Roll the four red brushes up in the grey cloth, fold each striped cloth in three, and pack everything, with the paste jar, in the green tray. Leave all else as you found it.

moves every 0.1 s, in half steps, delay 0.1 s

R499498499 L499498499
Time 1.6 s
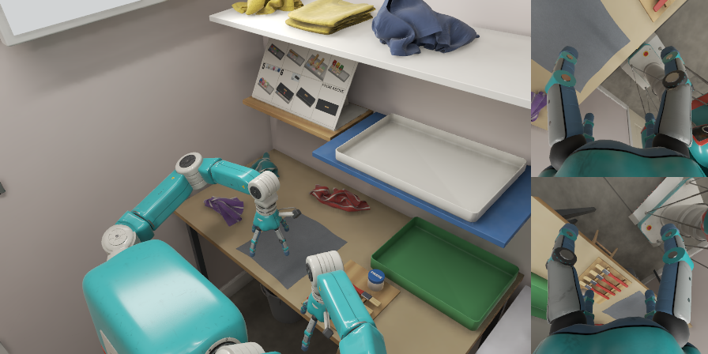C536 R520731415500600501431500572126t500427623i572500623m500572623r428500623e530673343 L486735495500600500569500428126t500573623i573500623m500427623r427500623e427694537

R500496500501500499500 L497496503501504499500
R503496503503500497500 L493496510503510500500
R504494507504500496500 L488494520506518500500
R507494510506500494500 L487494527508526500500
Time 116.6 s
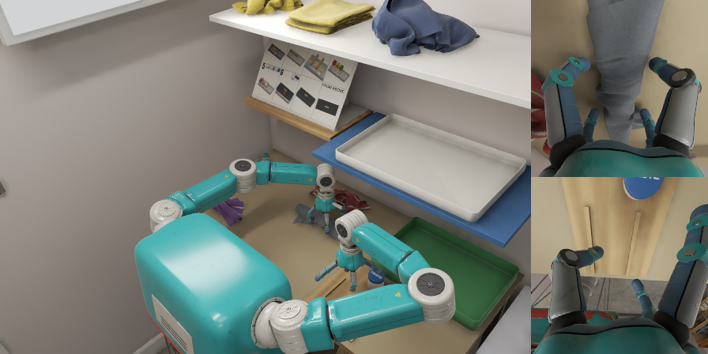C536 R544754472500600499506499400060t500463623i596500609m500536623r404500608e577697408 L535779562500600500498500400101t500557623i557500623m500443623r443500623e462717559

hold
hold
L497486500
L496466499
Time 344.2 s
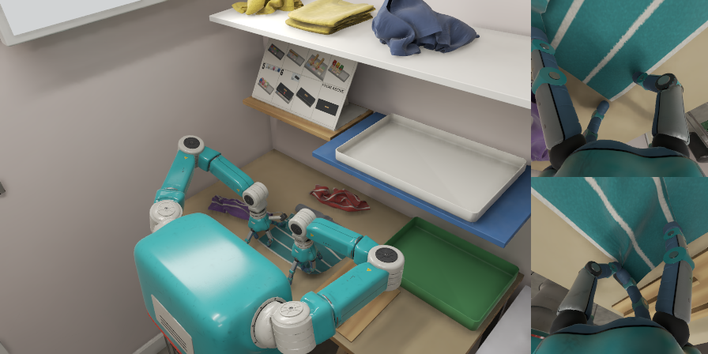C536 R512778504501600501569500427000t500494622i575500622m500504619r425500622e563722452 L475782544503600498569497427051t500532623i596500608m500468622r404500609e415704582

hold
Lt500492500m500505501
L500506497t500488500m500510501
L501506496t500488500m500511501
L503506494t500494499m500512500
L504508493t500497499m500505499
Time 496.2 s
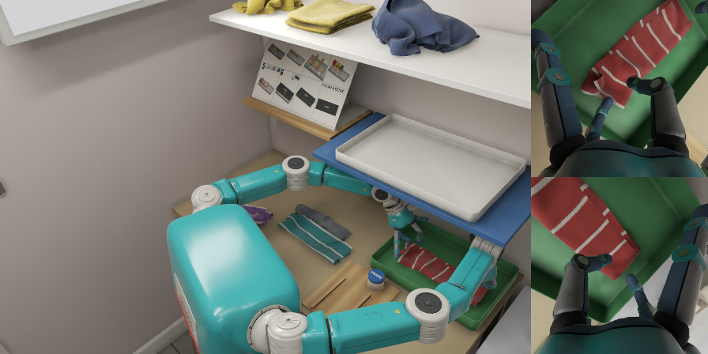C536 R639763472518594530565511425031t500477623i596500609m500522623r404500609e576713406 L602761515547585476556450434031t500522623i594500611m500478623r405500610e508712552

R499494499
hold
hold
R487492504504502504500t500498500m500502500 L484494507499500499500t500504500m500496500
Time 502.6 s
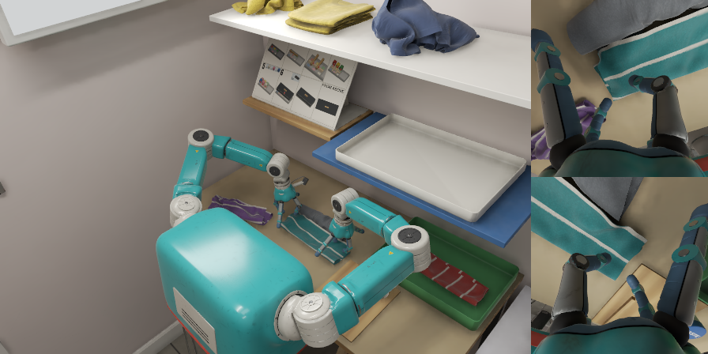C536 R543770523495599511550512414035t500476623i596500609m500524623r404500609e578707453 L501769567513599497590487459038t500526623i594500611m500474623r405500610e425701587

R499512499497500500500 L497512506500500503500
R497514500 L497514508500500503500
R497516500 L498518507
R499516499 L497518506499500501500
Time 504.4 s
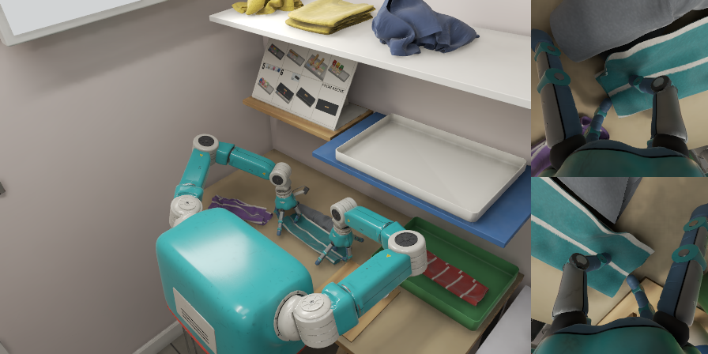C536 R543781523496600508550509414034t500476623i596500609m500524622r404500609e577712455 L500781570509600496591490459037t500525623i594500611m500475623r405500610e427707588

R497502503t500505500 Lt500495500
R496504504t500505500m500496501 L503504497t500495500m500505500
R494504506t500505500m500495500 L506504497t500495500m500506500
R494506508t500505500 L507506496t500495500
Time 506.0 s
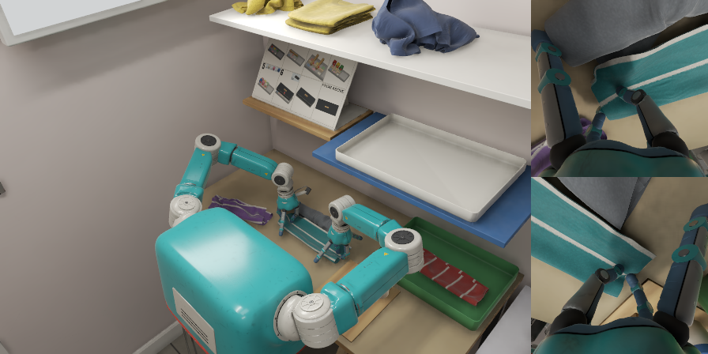C536 R542780525496600508550509414008t500501623i596500609m500522625r404500609e576712457 L502781569509600497591491459010t500501624i593500611m500478624r406500610e430706587

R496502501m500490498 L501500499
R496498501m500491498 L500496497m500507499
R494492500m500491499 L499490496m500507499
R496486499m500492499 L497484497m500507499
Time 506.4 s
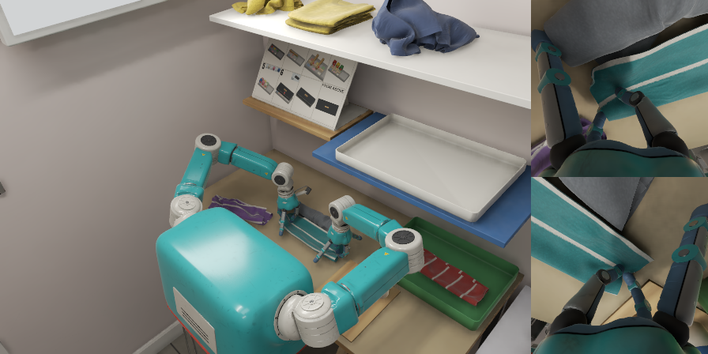C536 R542780525495600508550510414001t500501624i596500609m500514624r404500609e576712457 L502780569509600496591490459004t500500623i594500611m500483624r406500610e429706587

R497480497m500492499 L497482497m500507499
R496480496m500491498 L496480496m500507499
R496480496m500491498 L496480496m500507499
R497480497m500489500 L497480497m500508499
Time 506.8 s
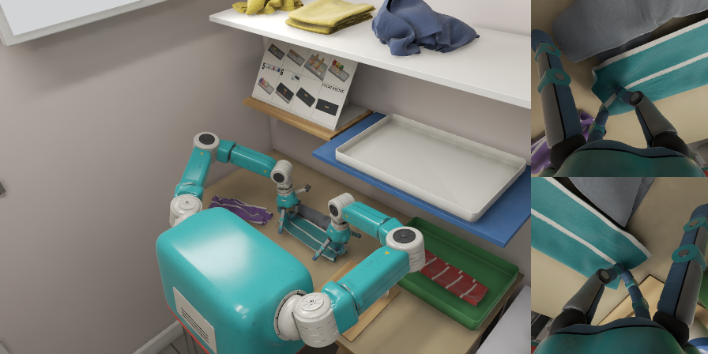C536 R541776524495599509550510414000t500498625i596500609m500511626r404500609e576710456 L502777568509599496591490459002t500501624i594500611m500486625r406500610e428704587

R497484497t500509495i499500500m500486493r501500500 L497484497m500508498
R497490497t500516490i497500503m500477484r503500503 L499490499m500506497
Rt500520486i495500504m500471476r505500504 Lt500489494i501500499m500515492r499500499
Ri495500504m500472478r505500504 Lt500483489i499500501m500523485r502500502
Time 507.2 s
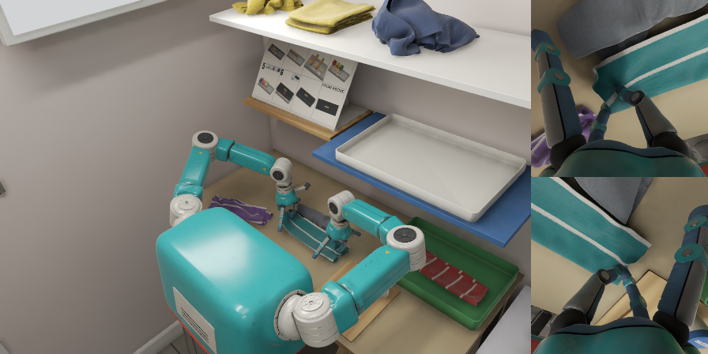C536 R541774524495599509550510414000t500501623i594500611m500508625r406500611e576709456 L502775568509599496591490459001t500502624i594500611m500488625r406500610e428703587

Ri495500504r505500504 L499498499t500479486i496500503m500529480r505500504
Rt500495501i495500504m500496498r505500504 Li495500504r506500505
Rt500495501i499500501r501500501 Li495500504r506500504
Rt500496500i503500498m500495497r497500498 Li494500504r505500503
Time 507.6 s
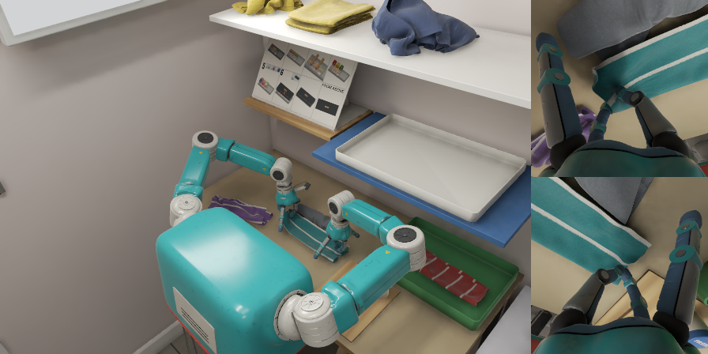C536 R541774524495599509550510414000t500498624i589500615m500509625r411500615e576709456 L502775568509599496591490459000t500501624i589500615m500488625r412500615e428703587

Rt500505497i502500498m500487493r498500498 Li496500503r504500503
Rt500505497i498500501m500488494r502500501 Lr506500503
Rt500503498i498500502m500492496r502500502 Li498500501
Ri497500502m500493496r503500502 Li499500501r503500502
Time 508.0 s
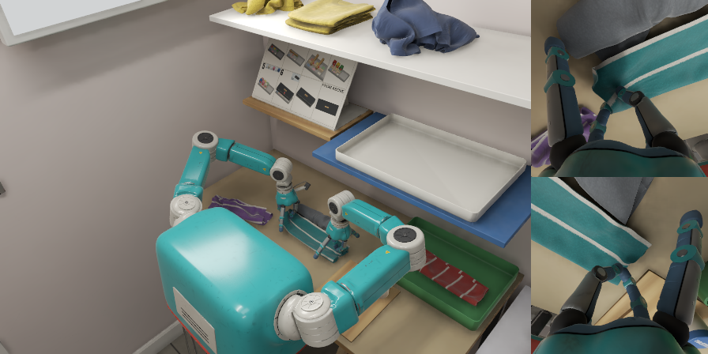C536 R541774524495599509550510414000t500497623i589500615m500507625r411500615e576709456 L502775568509599496591490459000t500501624i584500618m500488625r419500619e428703587

Rt500502498i499500501r501500501 Lr504500502
Rt500503498i500500499r500500499 Li498500501r504500502
Rt500503498i499500500r501500500 Li499500500r502500501
R499498499499498499500t500498500i501500499m500499498r499500499 Li499500500r502500501
R500500497499496499500t500485501i506500496m500512500r494500496 Li498500501r502500501
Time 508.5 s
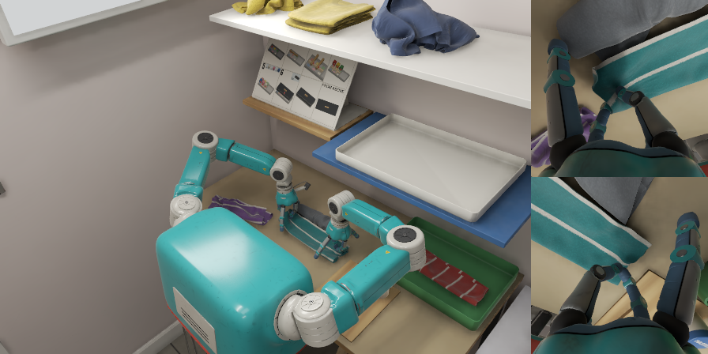C536 R541774524495600509550510414000t500497623i587500615m500507624r413500615e576709456 L502775568509599496591490459000t500501624i582500619m500488625r422500621e428703587

R501504499499494499500t500476501i508500494m500522500r491500494 Li496500502
R503506497499492499500t500476500i507500494m500523500 Li495500502
R500508497t500485499
R500508497t500494499m500508499r498500498 Li496500502r501500500
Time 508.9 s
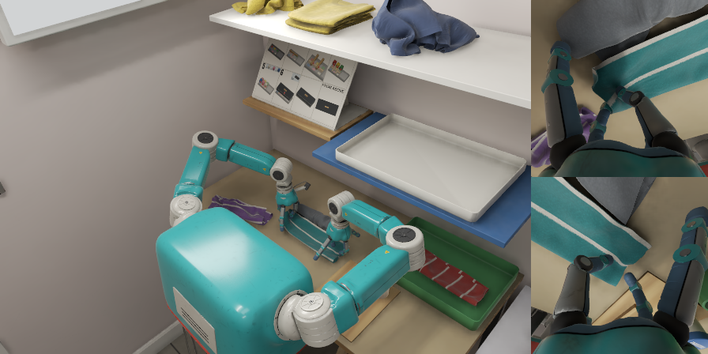C536 R541776524496600507555508417039t500473624i595500610m500526624r405500610e576710457 L502775568509599496591490459000t500501624i578500621m500488625r423500622e428703587

R499508499t500499500i501500499m500502500
R499508499
R499508499
R499508499
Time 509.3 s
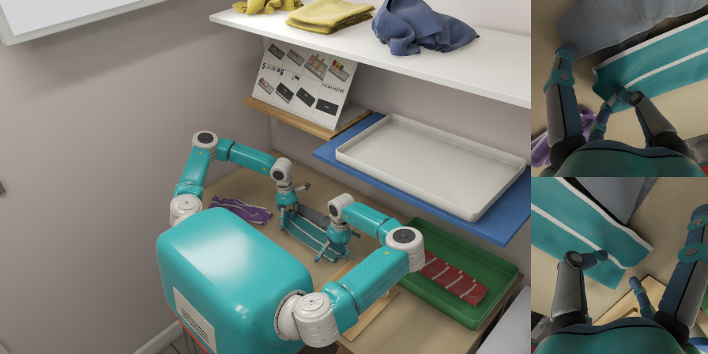C536 R541778524496600507555508417046t500470623i596500608m500530623r405500610e576711457 L502775568509599496591490459000t500501624i576500622m500488625r425500622e428703587

R499508499
R500506500
R500506500
R499506499
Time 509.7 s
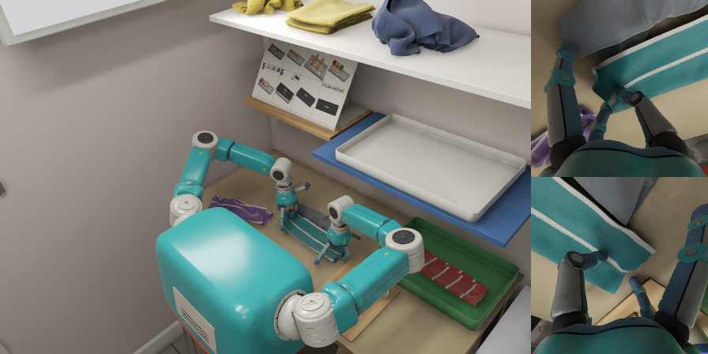C536 R541780524496600507555508417046t500470623i596500608m500530623r405500610e576712457 L502775568509599496591490459000t500501624i575500622m500488625r425500622e428703587

R499504499
R497506500
hold
Rm500501501
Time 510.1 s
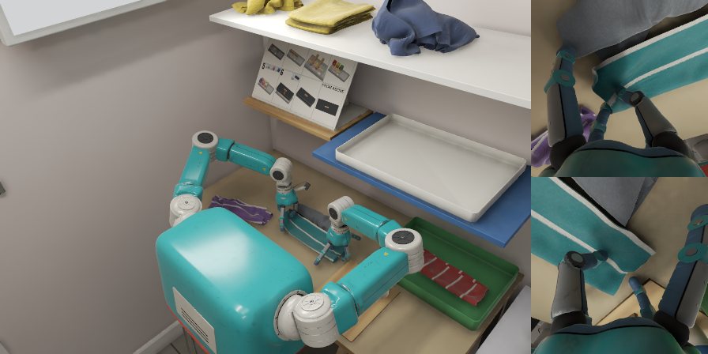C536 R542781524497600507555508417046t500470623i596500608m500529622r405500610e576712457 L502775568509599496591490459000t500501624i575500622m500488625r425500622e428703587

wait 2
R496504501t500505500m500497501
R496504504
R494504506t500505500m500496501
R493506507t500505500
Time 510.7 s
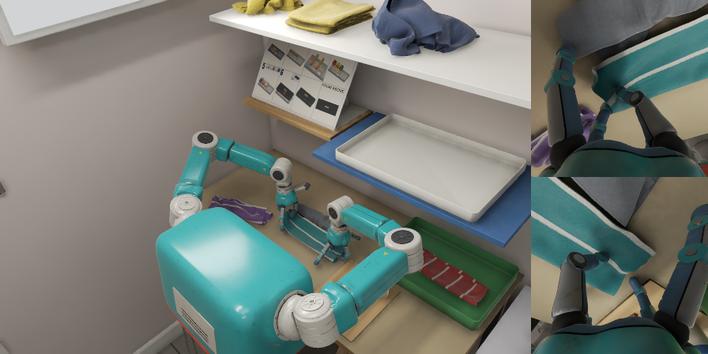C536 R541781524497600506554507416043t500474623i596500608m500531623r405500610e575712458 L502775568509599496591490459000t500501624i575500622m500488625r425500622e428703587

R493506507t500505500
R491506508t500505500
R491508508t500505500m500498499
R491508508t500505500m500497499
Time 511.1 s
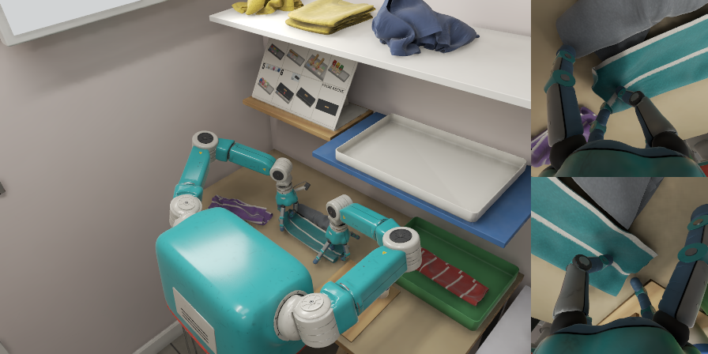C536 R541780525497600506554507416041t500480623i596500608m500535624r405500610e574712459 L502775568509599496591490459000t500501624i575500622m500488625r425500622e428703587

R491508508t500505500m500498499
R491508508t500505500m500499500r499500499
R493508507t500505500m500499500
R493508507t500505500m500499500
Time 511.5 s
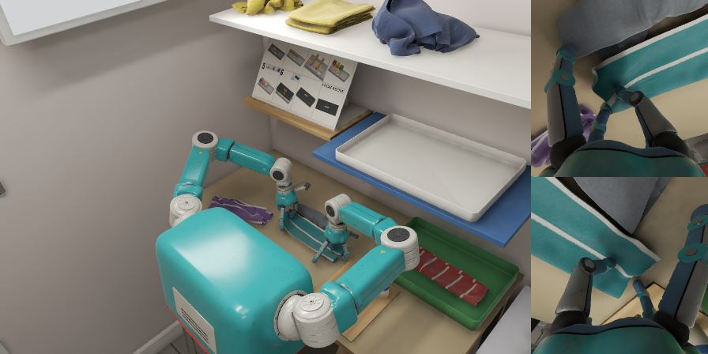C536 R540781526497600506555506416041t500486623i596500608m500541623r405500610e573713460 L502775568509599496591490459000t500501624i575500622m500488625r425500622e428703587

Rt500505500m500500501r498500498
R496508504t500505500m500500501
Rt500505500
Rt500506500m500500501
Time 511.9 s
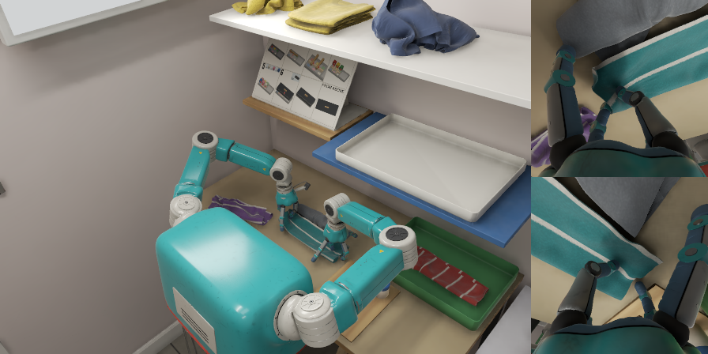C536 R539781527497600506555507416039t500492624i596500608m500545623r406500610e572713461 L502775568509599496591490459000t500501624i575500622m500488625r425500622e428703587

R497508500t500506500
Rt500506499
Rt500503498m500495501r498500498
R499506499t500508495i499500502m500486499r500500499
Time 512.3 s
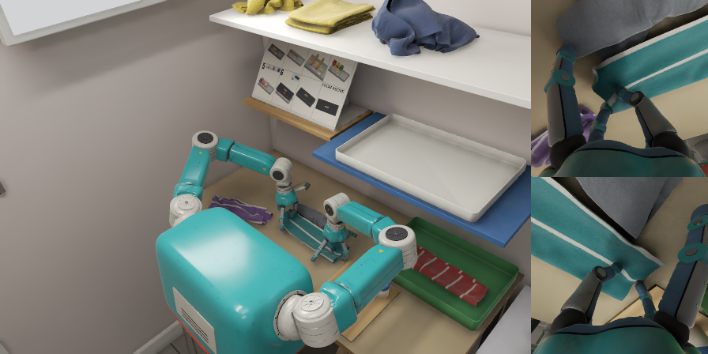C536 R539780528497600506555507416034t500498624i596500608m500546623r406500610e572713461 L502775568509599496591490459000t500501624i575500622m500488625r425500622e428703587

R499504499t500512491i497500503m500476496r502500502
R497500500t500514490i495500504m500471494r504500503
R496494499t500511493i495500504m500476494r505500504
R497486497t500507497i495500504m500485495r505500504
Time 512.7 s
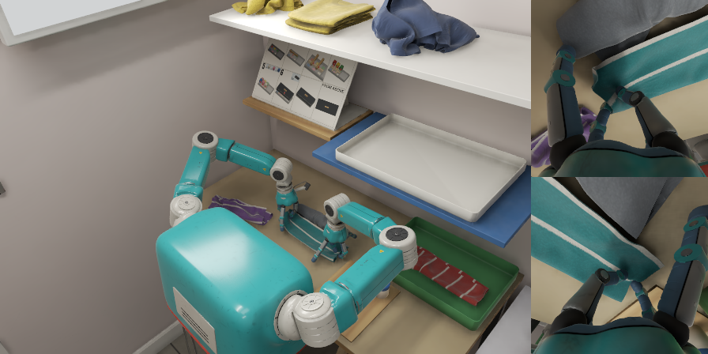C536 R539781527496600507555508417001t500511615i593500611m500525619r410500614e573713461 L502775568509599496591490459000t500501624i575500622m500488625r425500622e428703587

R499484499i495500504r505500504
R499482499i494500504m500486495r503500502
R497480497i494500504r502500501
R497478497i494500504m500485494
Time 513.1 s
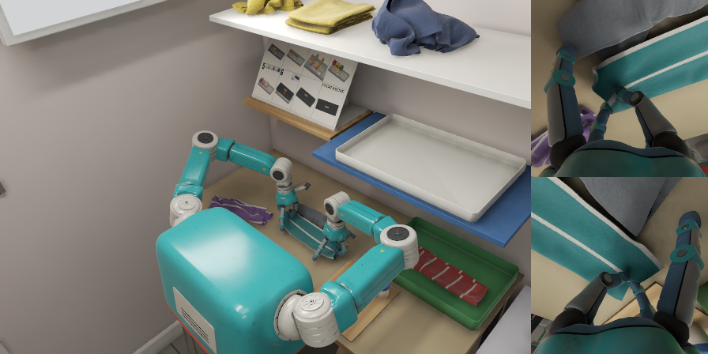C536 R539778527496600507555508417001t500511617i587500616m500525621r415500617e573711460 L502775568509599496591490459000t500501624i575500622m500488625r425500622e428703587

R497480497i494500503m500484494r502500501
R499484499t500506495i494500503r504500502
R499490499i495500503r504500502
Ri495500502m500484493r504500502
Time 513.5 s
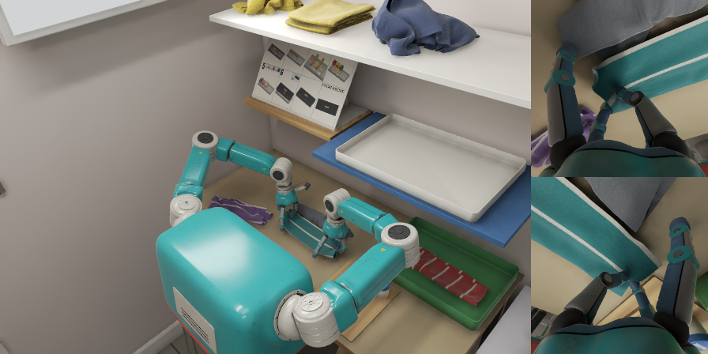C536 R538774527496600507555508417000t500511617i580500620m500525621r418500619e573709460 L502775568509599496591490459000t500501624i575500622m500488625r425500622e428703587

Rr504500502
Rr504500502
R499496499r504500502 L499496499
R499492499503500500500 L499490499499500499500
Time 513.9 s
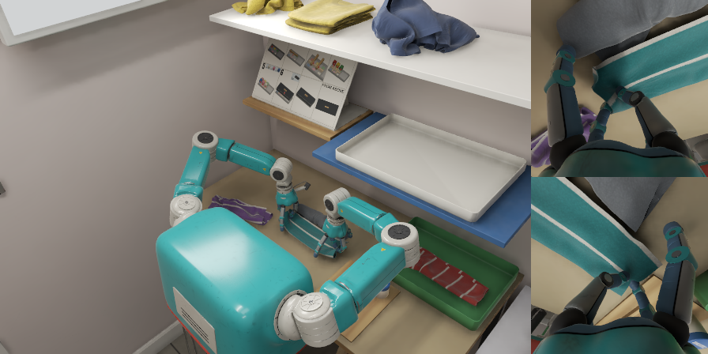C536 R538774527496600507555508417000t500511617i575500622m500525621r423500621e573709460 L502775568509599496591490459000t500501624i575500622m500488625r425500622e428703587

R497486497506500500500r502500501 L496484499499502496500
R499482496508500503500 L496480499496502493500
R499478496511500503500 L497476497495500491500
R496476496511502503500 L497472497496500490500
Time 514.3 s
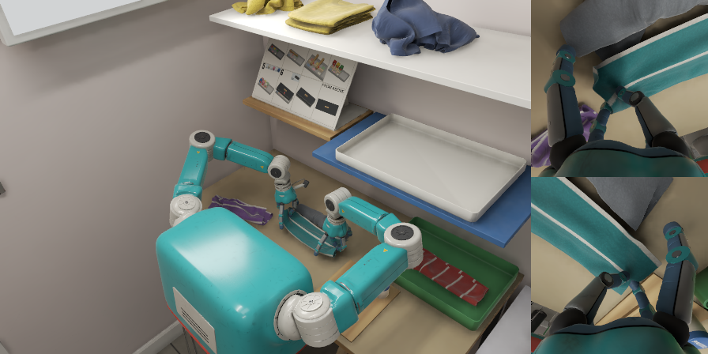C536 R538771527495599513554514417000t500511617i575500622m500525621r424500622e576708457 L501771568514599493590484459000t500502624i575500622m500488625r424500622e424702587

R496472496513502504500 L494470497495500489500
R496472496513500504500 L494470497493500487500
R497474494514500503500 L496474499493502487500
R497476494514502503500 L496476499493500490500
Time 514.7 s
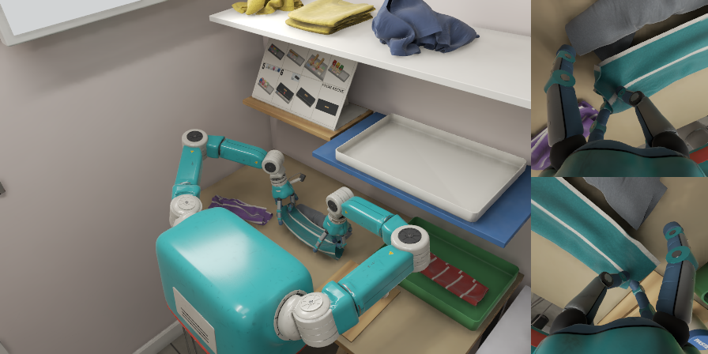C536 R538766526492597523553524419001t500511617i575500622m500525621r424500622e579706452 L501765567523597489588474459000t500502624i575500622m500488625r424500622e418701587

R497476494513502504500 L494476497495500489500
R497476494514502506500 L494476497493500487500
R497476494513502504500 L494478497493500487500
R497476494513502504500 L496480499493498487500
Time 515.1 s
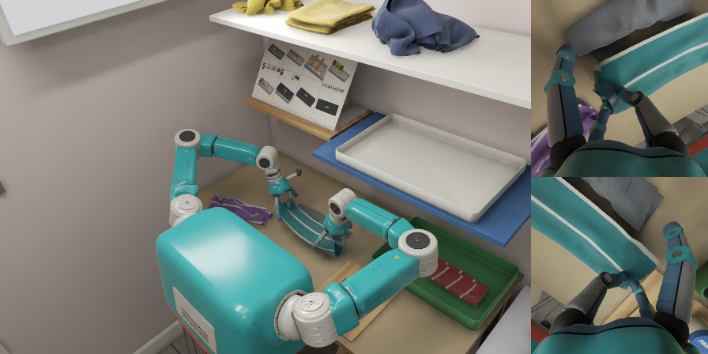C536 R537761525489594533551534421001t500511617i575500622m500525621r424500622e582705447 L500761567532594484585465461000t500502624i575500622m500488625r424500622e412700586

R497478494513502504500e510492479 L496482499493498487500
R497478494513502504500e510492479 L496482499493500487500e473496495
R497478494513502504500e509498480 L496482499493500487500m500528481
R496480496513502504500e507496482 L496484499495500489500
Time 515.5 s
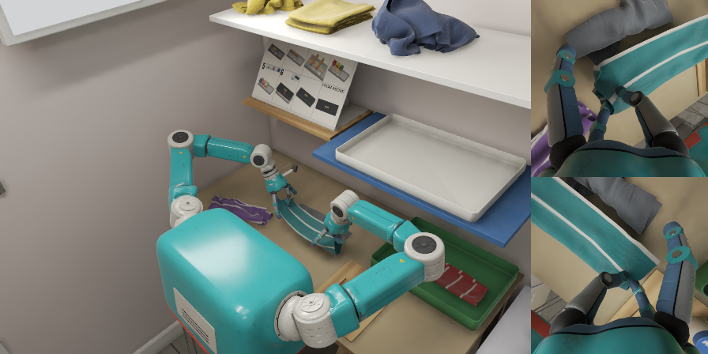C536 R537756525486590542548543424001t500511617i575500622m500525621r424500622e584704442 L500757567541589480581455464000t500502624i575500622m500488625r424500622e406699585

R496486496510502504500e506502486 L494492497495500491500
R497488497507500502500 L497490500496500493500
R499492496504500501500 L497494500497498494500
L499496499
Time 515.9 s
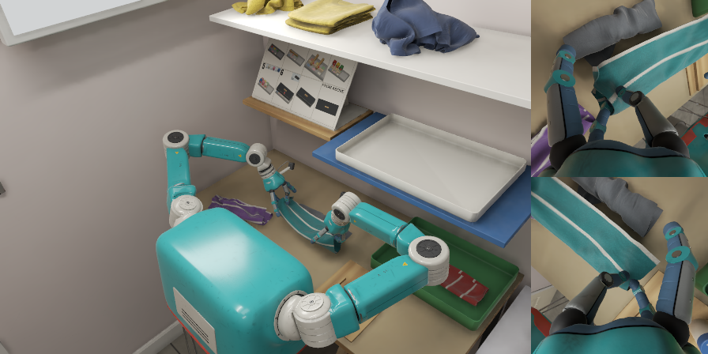C536 R536754524485587547547548426001t500510617i575500622m500524621r424500622e585704440 L499756566546586477579449466000t500502624i575500622m500488625r424500622e403699585

hold
hold
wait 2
R499500499503500503500 L499500499
R500500497504502507500 L497502497501502501500
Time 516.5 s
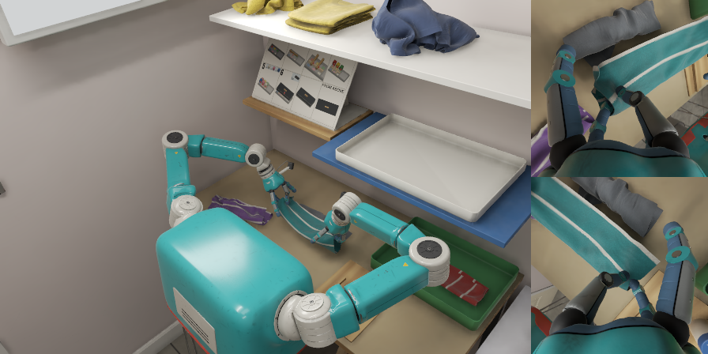C536 R536754524484586547546549426001t500510617i575500622m500524621r424500622e586705439 L499756566546586477579449466000t500502624i575500622m500488625r424500622e402699585

R499500496505502511500 L496504496
R499502496507502513500 L497504497501502501500
R499504496507502513500 L497504497501502501500
R499504496507502516500 L496506496501504501500
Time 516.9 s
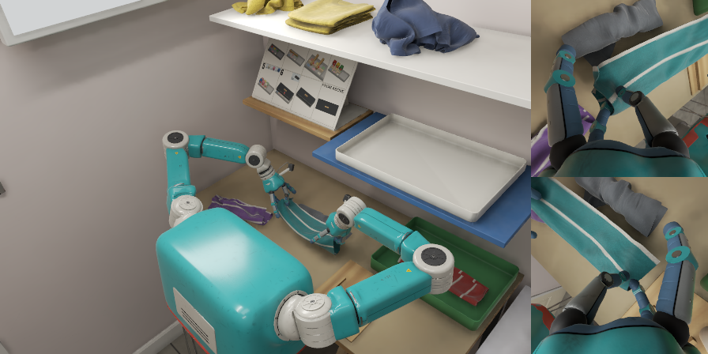C536 R536755523477583551540556428001t500510617i575500622m500524621r424500622e588708435 L499757566545587478579450464000t500502624i575500622m500488625r424500622e403700585

R497504494508502517500 L494506494500504503500
R497504494508504517500 L496506496500502503500
R499504496508504514500 L497506497501502501500
R499502496505502511500 L497504497501502501500
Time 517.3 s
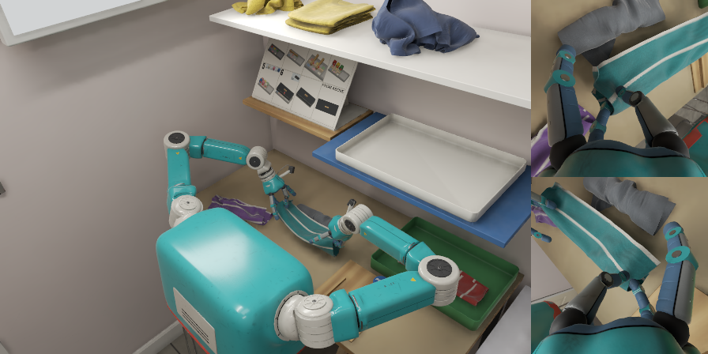C536 R536757523468576557531565430001t500510617i575500622m500524621r424500622e589714430 L498759565543587477579452462000t500502624i575500622m500488625r424500622e404700585

R499502496504500510500 L497502497501502501500
R500500497504500507500 L497502497
hold
hold
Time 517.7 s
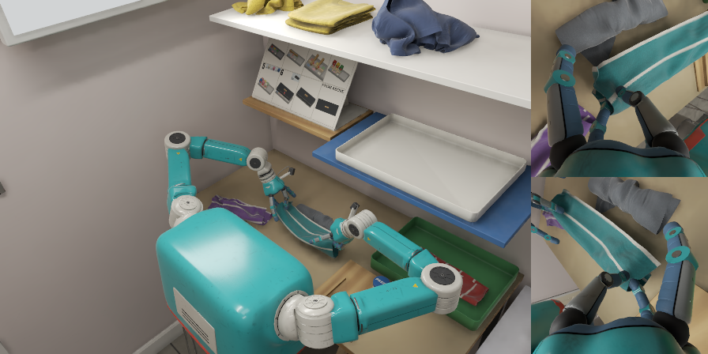C536 R536757522465573558528568432001t500510617i575500622m500524621r424500622e590716428 L498760565542588477579452461000t500502624i575500622m500488625r424500622e404701585

hold
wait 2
R494500497497500497500 L496498496501502501500
R492504494494498494500 L493502493503502503500
R487508493493496493500 L490504490503502503500
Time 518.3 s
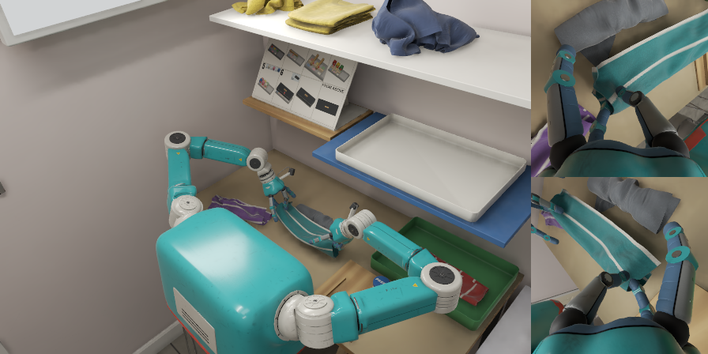C536 R535758522466575557529566431001t500510617i575500622m500524621r424500622e590715429 L497761564541589478579454460000t500502624i575500622m500488625r424500622e404701585

R485512490489494491500 L489506488504504504500
R483514488486494488500 L486510488504504507500
R483516488488494487500 L486512486504504507500
R485518490488494487500 L486514486504506507500
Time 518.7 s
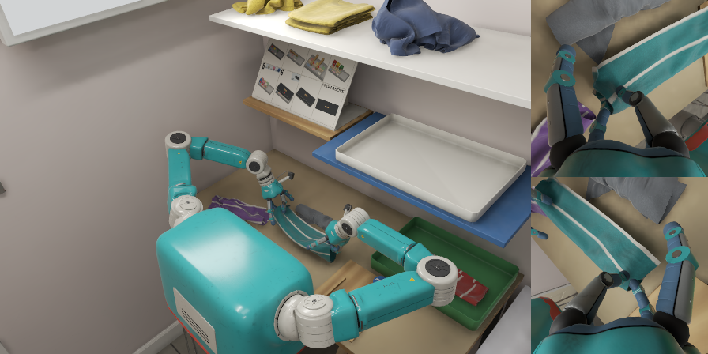C536 R532762520470582549537557427001t500510617i575500622m500524621r424500622e588714434 L495763562536591479580458457000t500502624i575500622m500488625r424500622e405701585

R487518490486494488500 L488514487507506507500
R486518491486494488500 L489516488507504507500
R486520491486494488500 L490516490505504509500
R486520491486494488500 L492518489505504509500
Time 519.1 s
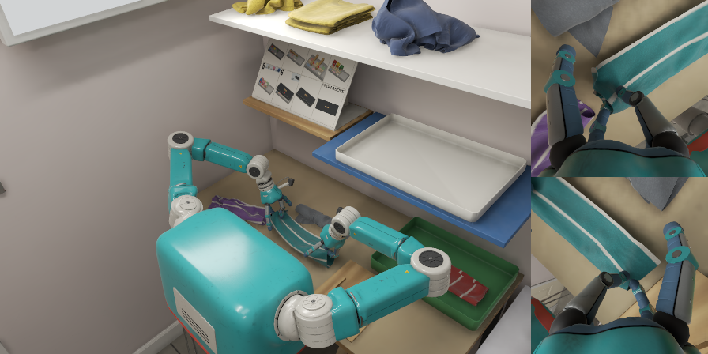C536 R529767518476589538545546423000t500511617i575500622m500524621r424500622e586712440 L492768559530594482580465452000t500502624i575500622m500488625r424500622e407702586

R487522493486494488500 L492518489505504509500
R487522493486494488500 L490518490507506510500
R489520494487494490500e485492528 L490518490507506510500
R490518493489496491500 L493518490505504509500
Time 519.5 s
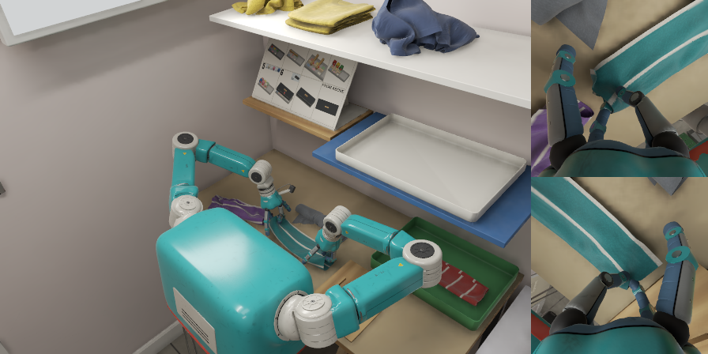C536 R527772516482594528552533422000t500511617i575500622m500524621r424500622e583711446 L490772557522596485581473447000t500502624i575500622m500488625r424500622e411703587

R492516494489496491500 L496514493504504507500
R493512496492496494500 L496510496504502504500
R496506499494498497500 L496506496503502503500
R497502497
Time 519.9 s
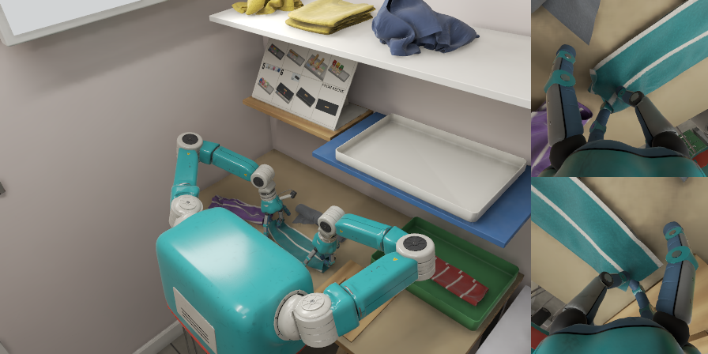C536 R526776515485597521556526421000t500511617i575500622m500525621r424500622e581711450 L490775556518598487581478445000t500502624i575500622m500488625r424500622e414704587

R499500499499500499500 L499500499
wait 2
Lt500480486
R500496497t500496500i506500498m500488495r495500497 L497496500t500490492i505500497m500519487r495500498
R501496496t500478506i513500493m500495500r486500492 L494496503t500508498i514500492m500502495r486500492
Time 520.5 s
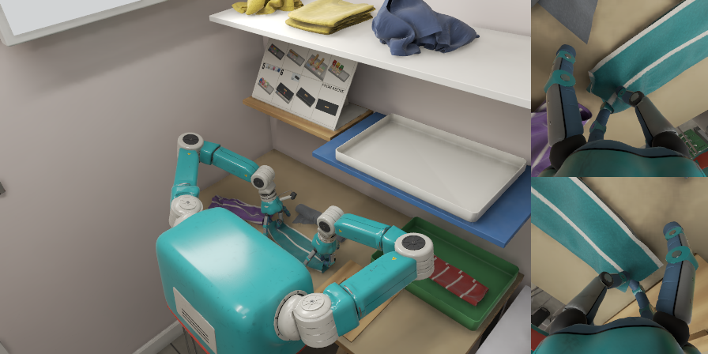C536 R526776515486597521556525421000t500511617i575500622m500524621r424500622e580711451 L490776556518598487581478445000t500502624i575500622m500488625r424500622e414704587

R501498496t500469506i516500491m500500502r486500491 L491496503t500517499i514500491m500489499r485500490
R503498494t500470505i513500491m500504503r489500493 L490498504t500520500i511500493m500486500r486500490
R504498493t500482501i510500492r490500492 L490498507t500518500i510500493
R503496494t500493500i504500496 L490496507t500509500
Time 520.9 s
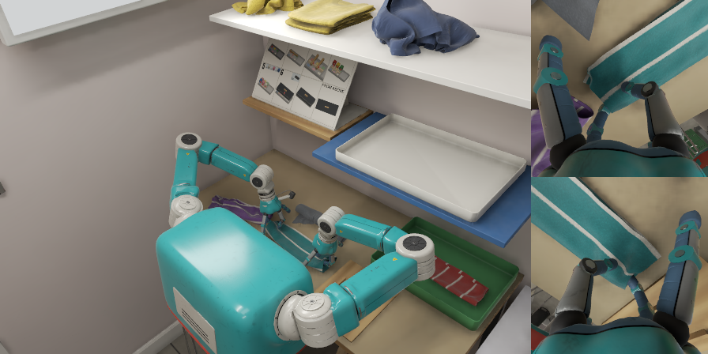C536 R527776514486597521556525421031t500479623i592500612m500523623r410500613e581711449 L488776557518598487581478445027t500519623i590500614m500479623r409500612e412704587

R503492494t500498500i502500498 L490492504i505500496r497500498
R503488494 L490490504m500499500r498500498
R501486496i502500498 L490486504
R501482496 L491480503r499500499
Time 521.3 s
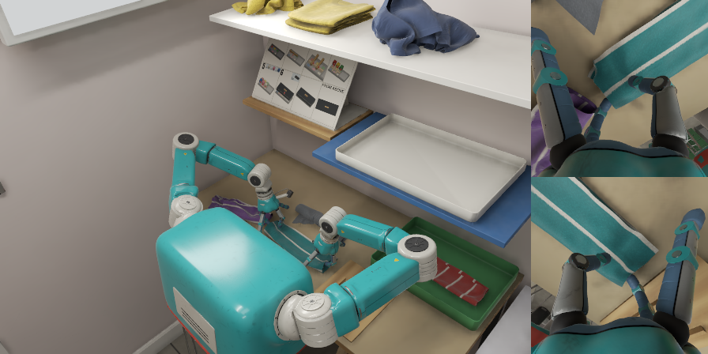C536 R528775513486597521556525421036t500475623i591500613m500525623r404500608e582710448 L486774559518598487581478445037t500525623i596500609m500475623r405500609e409703587

R501478496500498500500 L494478503
R501478499499492499500 L499478501503508503500
R501480501497486494500 L503480500506516503500
R501480501496478493500 L506480500507524504500
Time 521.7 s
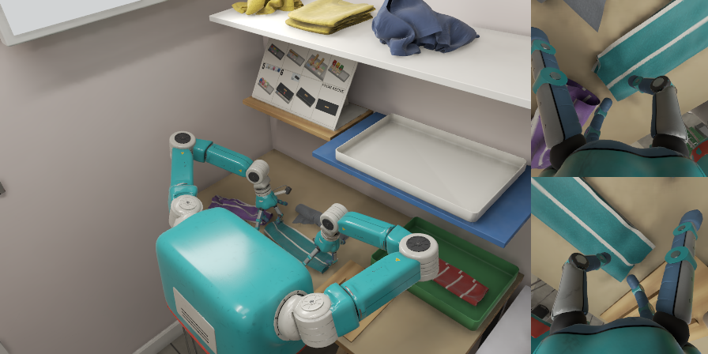C536 R528771513486597520559524423036t500475623i590500614m500525623r404500608e581707448 L485770559516598488578480441037t500525623i596500609m500475623r403500608e409701586

R501476501495472491500 L506476500508530506500e520484500
R503474503493470490500 L507472499508532506500
R503474503493468490500 L506474500508532506500
R503476503496468490500 L506478500507534504500
